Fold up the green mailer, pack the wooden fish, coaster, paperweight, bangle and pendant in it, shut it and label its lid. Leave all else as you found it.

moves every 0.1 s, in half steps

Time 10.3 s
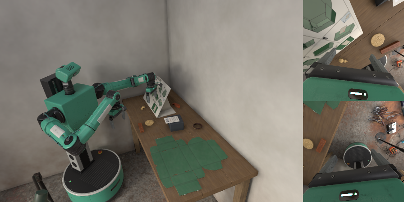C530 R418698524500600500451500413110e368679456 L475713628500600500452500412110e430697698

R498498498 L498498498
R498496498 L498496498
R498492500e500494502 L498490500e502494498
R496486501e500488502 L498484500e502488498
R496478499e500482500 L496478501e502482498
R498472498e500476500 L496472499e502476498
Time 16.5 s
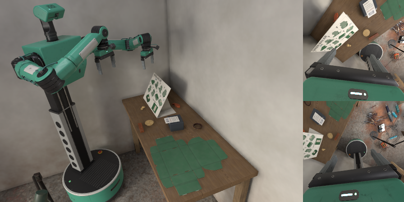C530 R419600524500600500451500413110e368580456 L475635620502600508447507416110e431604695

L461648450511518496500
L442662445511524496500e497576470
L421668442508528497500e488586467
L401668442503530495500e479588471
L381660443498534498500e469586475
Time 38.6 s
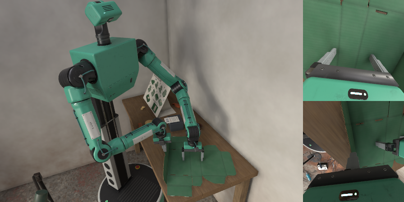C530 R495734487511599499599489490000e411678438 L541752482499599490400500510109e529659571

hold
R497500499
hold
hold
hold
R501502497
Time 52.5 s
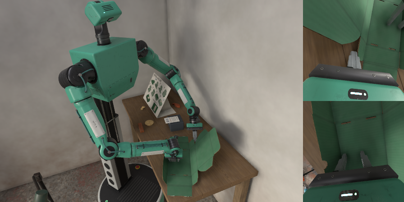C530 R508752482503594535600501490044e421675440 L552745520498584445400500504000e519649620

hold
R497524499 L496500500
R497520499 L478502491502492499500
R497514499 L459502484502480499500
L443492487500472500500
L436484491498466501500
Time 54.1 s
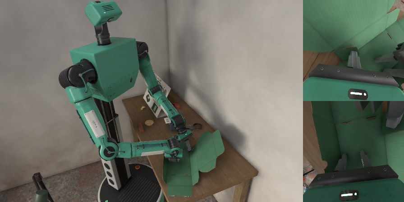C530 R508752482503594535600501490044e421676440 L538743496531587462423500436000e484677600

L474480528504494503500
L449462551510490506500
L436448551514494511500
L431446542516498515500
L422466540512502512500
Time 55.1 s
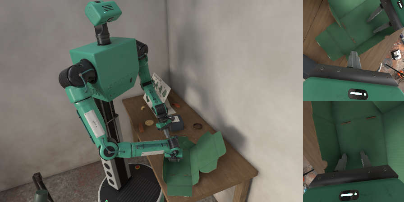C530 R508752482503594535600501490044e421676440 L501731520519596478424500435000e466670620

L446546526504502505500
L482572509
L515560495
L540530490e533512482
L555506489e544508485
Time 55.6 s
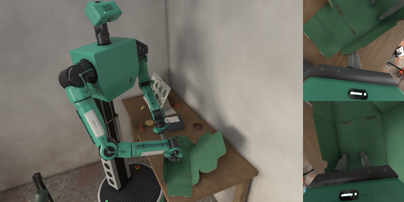C530 R508752482503594535600500490044e421676440 L498744522517596480423500436000e465670620

L559492489
L556488478502500499500
L548490461
L529490446500500500500
L513490438
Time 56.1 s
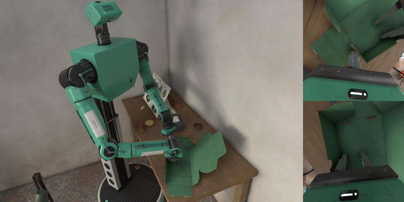C530 R508752482503594535599501490044e421676440 L511742514516597480423500436000e474674611

L491494440
L472500442
L459506456
L454508469
L470506483
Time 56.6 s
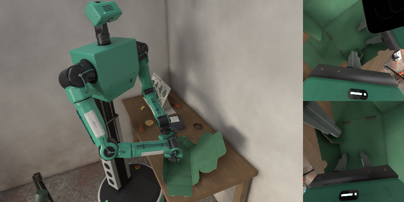C530 R508752482503594535599500490044e421676440 L504743500517597480423500436000e470679600

L495498498500502500500
L529478524504506503500
L557462544507512505500
L552456539510526506500
L534456524512542507500
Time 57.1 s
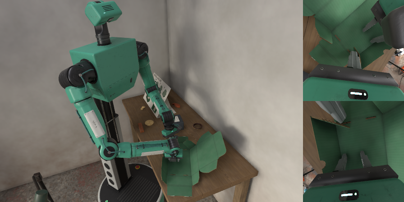C530 R508752482503594535599500490044e421676440 L512736506512598483416501445000e479676604

L524464513512548507500
L525472510512548507500
L528482511512548507500
L533490513514548506500
L535496512515548508500
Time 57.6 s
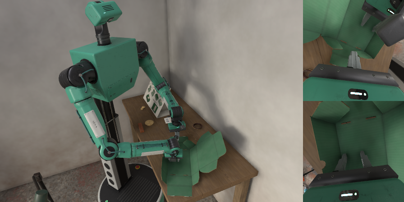C530 R508752482503594535599500490044e421676440 L520729510499600493401499489000e499670603

R495514498 L534498510513544509500
L521498507509526505500
hold
hold
hold
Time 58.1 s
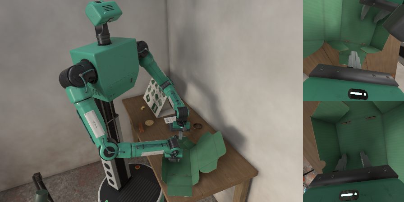C530 R508752482503594535599500490044e421676440 L524729511494600501401494510000e507668601

hold
hold
L502500499501500502540
L505502497500500504540
L505504497500500504540
L504506498500500504540
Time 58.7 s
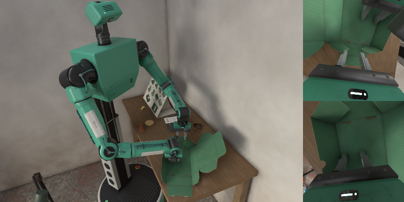C530 R508752482503594535599500490044e421676440 L525729511492600501401492509040e507668600

L504510500501500502540
L504512498500500500540
L500514500500500500522
L496514500
L489512501
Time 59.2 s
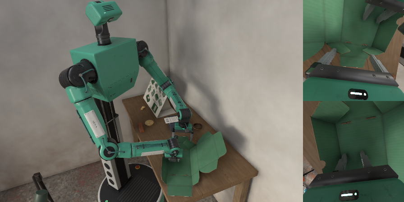C530 R508752482503594535599500490044e421676440 L527732511492600501401492509110e507668599

L481512502
L479512503
L479512503
L479514503500502500500
L483518502500500496500
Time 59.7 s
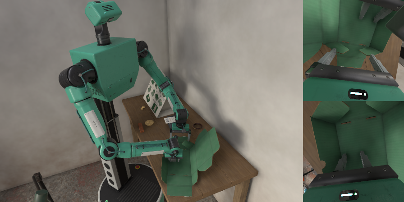C530 R508752482503594535599500490044e421676440 L522733511495600500401495509109e505669601

L489518501499500494500
L494518501499502494500
L495518503
hold
hold
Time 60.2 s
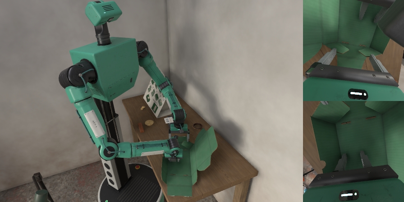C530 R508752482503594535599500490044e421676440 L522734511499600500400499510109e504669601

L493524503501500497460
L493532503501500497460
L492534502501500497460
L490530498
L488524493
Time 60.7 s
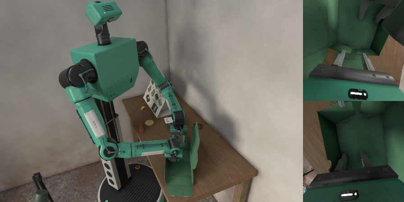C530 R508752482503594535599500490044e421676440 L521736511500600500400500510053e503670601

L486524485
L487526482
L486528485
L488526494
hold
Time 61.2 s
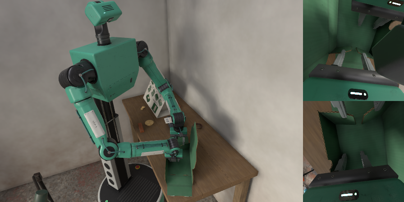C530 R508752482503594535599500490044e421676440 L521737506501600499400501510053e503671597

hold
hold
R496474487498502501460 L488524508
R498440468498502501460 L488526508503500501500
R505446437501504497462
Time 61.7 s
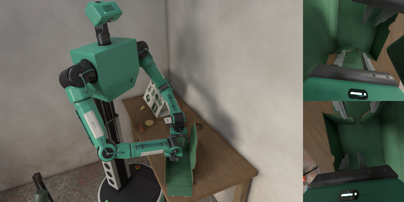C530 R508746478503594534599501489017e419675436 L521737506501600499400501509052e503671597

R505480409502506499500
R506496393502506499500
R508500392500506500500
R511502395500506500500
R519500396500506500500
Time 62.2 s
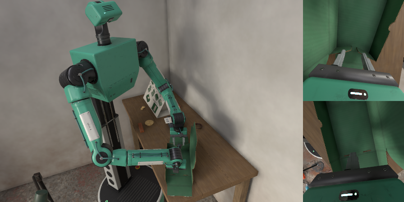C530 R511743450506593535599500483000e418671424 L521737505501600499400501509053e503671597

R527502400500508500500
R544502406500508500500
R559504416498506501500
R569504431500506500500
R569504464504504498500
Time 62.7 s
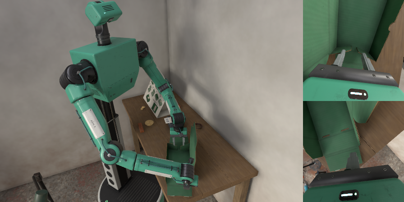C530 R524745425508593536597501477000e434662421 L521737505501600499400501509053e503671597

R567502492507502497500
R563502507510502497500
R544500536523504493500
R521498567539506488500
R495498558531508490500
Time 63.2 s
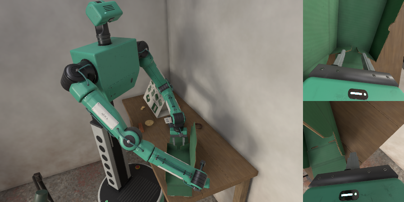C530 R538745431515583554596500473000e456651430 L521737505501600499400501509053e503671597

R475496532513510496500
R462496514502512499500
R461496512500514500500
R456498515498530501500
R448500516495550504500
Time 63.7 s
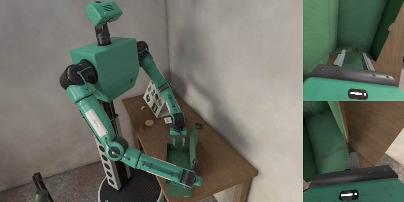C530 R530745437525581554591500458000e432667428 L521737505500600499400501509052e503671597

R443500525495560504500
R450500544492566506500
R465500561494570510500
R488498568495568509500
R509498565495562509500e486528600
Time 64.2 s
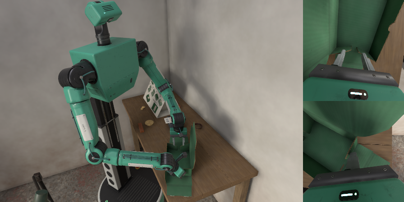C530 R519745450544586526549501413000e404680440 L521737505500600499400501509053e503671597

R526498554496554511500
R533498542496542511500
R533498526497526508500
R525500515498512505500
R512500507499504503500
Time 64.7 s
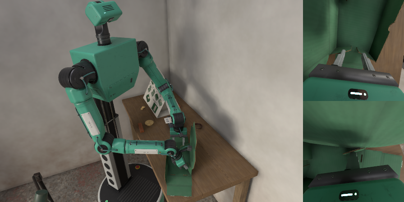C530 R527745459543590508518500402000e411682458 L521737505500600499400501509053e503671597

R488490494500502504500
R452468474497502512500
R425456459496502520500
R411458454497502521500
R405466455497500521500
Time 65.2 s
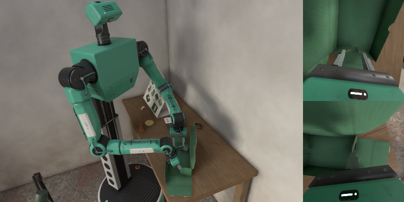C530 R516738453534594506516500401000e403682453 L521737505501600499400501509053e503671597

R400476459496500520500
R396486463497500517500
R393496471498500514500
R406518481498500510500
R444556489
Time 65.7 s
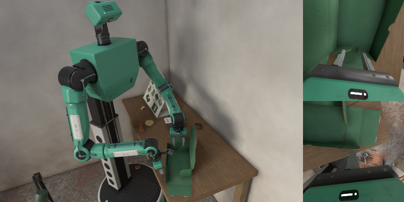C530 R486734443519598503516500401000e383682447 L521737505501600499400501509053e503671597

R488570494500500504500
R533544495500500504500
R563514497500500504500
R571502504499504507500
R567498514498508510500
